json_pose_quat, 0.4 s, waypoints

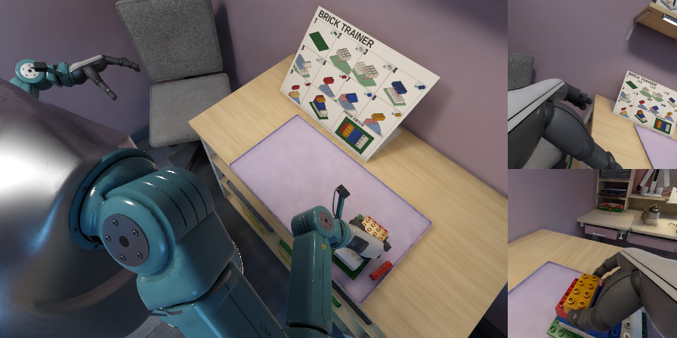R 278 -553 78, 58 -22 -79, -36 -93 0, 37, tips 22 13 124, 18 84 126, 7 45 63. L 386 233 220, 5 -91 -41, -100 -2 -8, 96, tips 15 12 123, 21 -106 124, 4 -106 125. Base. Camera 22 -382 748, 41 23 -88, 41 -91 -5
{"right": {"position": [0.278, -0.553, 0.078], "rotation": [0.059, 0.929, -0.172, 0.322], "gripper": 0.037, "thumb": [0.022, 0.013, 0.124], "index": [0.018, 0.084, 0.126], "middle": [0.007, 0.045, 0.063]}, "left": {"position": [0.386, 0.233, 0.220], "rotation": [0.358, 0.584, -0.601, 0.411], "gripper": 0.096, "thumb": [0.015, 0.012, 0.123], "index": [0.021, -0.106, 0.124], "middle": [0.004, -0.106, 0.125]}, "base": [0.000, 0.000, 0.000]}

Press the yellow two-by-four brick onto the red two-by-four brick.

{"right": {"position": [0.282, -0.555, 0.082], "rotation": [0.053, 0.932, -0.176, 0.312], "gripper": 0.022, "thumb": [0.018, 0.046, 0.116], "index": [0.019, 0.050, 0.118]}, "left": {"position": [0.386, 0.232, 0.220], "rotation": [0.358, 0.585, -0.601, 0.411]}}
